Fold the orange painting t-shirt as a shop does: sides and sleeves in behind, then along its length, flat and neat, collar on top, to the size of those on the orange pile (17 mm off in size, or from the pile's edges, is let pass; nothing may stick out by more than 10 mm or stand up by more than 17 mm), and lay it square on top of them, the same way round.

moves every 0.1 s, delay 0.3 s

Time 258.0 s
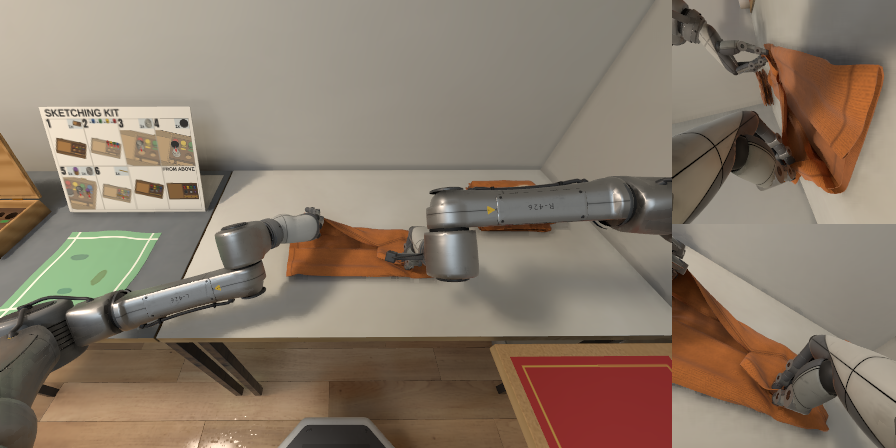C545 R545628347496600509520492598000t517540635i525553635m507554637r489551631e625553312 L481622375500546589400500500000t517459635i525443636m506444636r489448632e380604290 E500546

Rt502518494 Lt502482493
Rt502518494 Lt502482494
Rt502518494 Lt502482494
Rt502518494 Lt502482494
Rt502518494 Lt502482494
Rt502518494 Lt502482494
Rt502518494 Lt502482494
Rt502517494 Lt502482494
Rt502517494 Lt502482494
Rt502517494 Lt502482494
Rt502518494 Lt502482494
Rt502518494 Lt502482494
Rt502517494 Lt502482494
Rt502517494 Lt502482494
Rt502517494 Lt502482494
Rt502517494 Lt502482493
R499498499t502517494 Lt502482493
R499496499t502517494 Lt502482494
R500492501t502517494 Lt502482494
R501485504t502517494 Lt502482494
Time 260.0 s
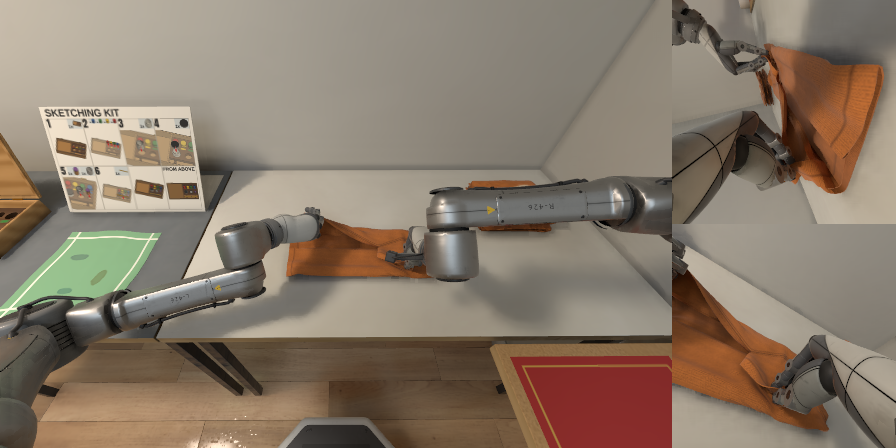C545 R545628347496600509520492598000t517541635i526552635m506554637r489551631e624553312 L481622375500546589400500500000t517459635i525443636m506444636r489448632e380604290 E500546

R501480507t502517494 Lt502482494
R502480509t502517494 Lt502482494
R503481512t502517494 Lt502482494
R503482515t502517494 Lt502482494
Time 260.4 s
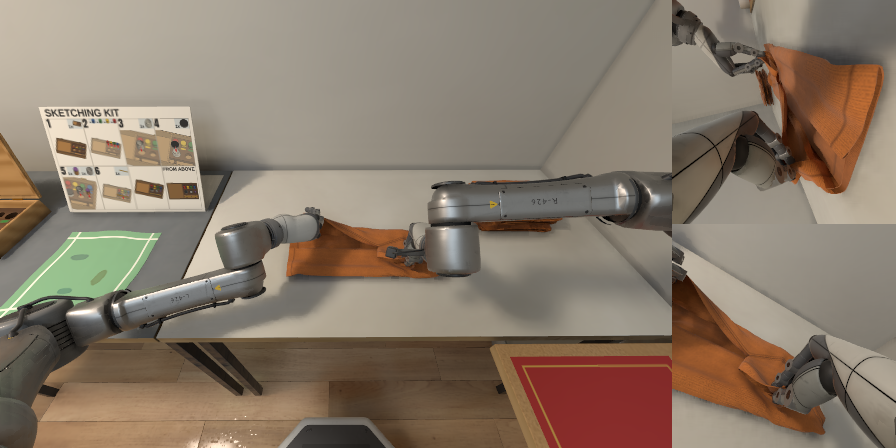C545 R545623348496600509520492598000t517541635i526552635m506554637r489551631e625549311 L481622375500546589400500500000t517459635i525443636m506444636r489448632e380604290 E500546

R503483516t502517494e499486500 Lt502482494
R503488512t502517494 Lt502482494
R502493507t502517494 Lt502482494
R501497503t502517494 Lt502482494
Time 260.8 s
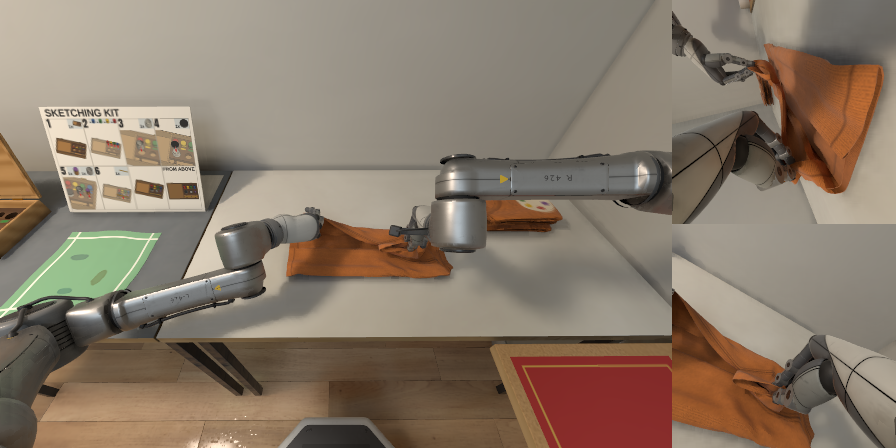C545 R546616353496600509520492598000t517541635i526552635m506554637r489551631e626545311 L481622375500546589400500500000t517459635i525443636m506444636r489449632e380604290 E500546

Rt502517494 Lt502482494
R500499499t502517494 Lt502482494
Rt502517494 Lt502482494
Rt502517494 Lt502482493
